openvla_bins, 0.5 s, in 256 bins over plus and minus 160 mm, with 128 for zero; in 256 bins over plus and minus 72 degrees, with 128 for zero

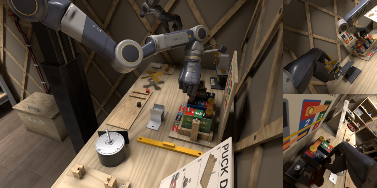R 202 10 740, 6 82 57, -29 56 -78, 10, tips 14 30 124, 16 64 124, 6 45 63, -10 43 56, -22 42 51. L 183 -311 979, 41 90 17, -56 10 82, 31, tips 15 -15 125, 15 -78 125, 6 -43 74, -10 -41 66, -22 -39 59. Base. Camera 574, -5 -82 -57

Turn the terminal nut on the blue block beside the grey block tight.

128 129 128 125 78 93 35 126 115 131 127 136 130 128 128 128 128 128 128 128 128 128 128 128 128 128 128 128 81 128 128 128 128 128 128 128 128 128 128 128 128 128 128 128 128 128 128
